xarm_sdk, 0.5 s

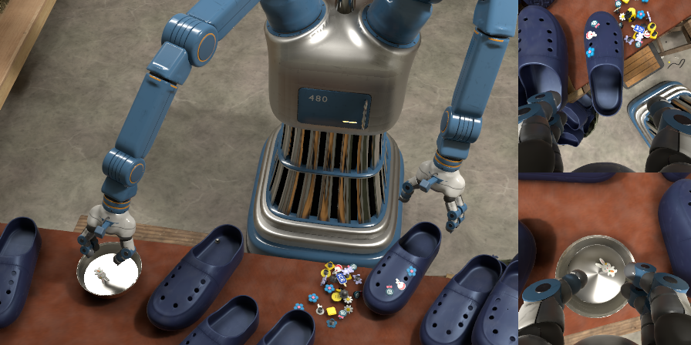R 662 -468 103, 43 -20 -88, -20 -97 12, 42, tips 0 -33 116, 15 32 117, -15 32 117. L 488 244 176, 31 -15 -94, -50 -86 -3, 103, tips 0 64 116, 15 -62 118, -16 -62 118. Camera 1666 46 1613, -65 -10 -76, -15 99 -1
right.set_servo_cartesian([661.9, -468.3, 102.8, 172.2, -27.3, -7.8])
right.set_gripper_position(312)
right.move_thumb(0.0, -32.6, 116.0)
right.move_index(14.9, 32.1, 116.9)
right.move_middle(-15.0, 32.1, 117.4)
left.set_servo_cartesian([488.2, 244.4, 176.0, -178.3, -19.8, -30.7])
left.set_gripper_position(766)
left.move_thumb(0.0, 63.8, 116.0)
left.move_index(15.1, -62.2, 117.9)
left.move_middle(-15.6, -61.8, 117.9)

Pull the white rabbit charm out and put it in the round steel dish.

right.set_servo_cartesian([656.1, -447.9, 111.1, 173.5, -25.3, -10.5])
right.set_gripper_position(444)
right.move_thumb(0.0, -44.3, 116.0)
right.move_index(14.9, 43.1, 116.9)
right.move_middle(-15.0, 42.7, 117.4)
left.set_servo_cartesian([488.4, 244.2, 176.0, -178.3, -19.8, -30.8])
left.set_gripper_position(768)
left.move_thumb(0.0, 64.1, 116.0)
left.move_index(15.1, -62.9, 117.8)
left.move_middle(-15.6, -61.6, 117.8)
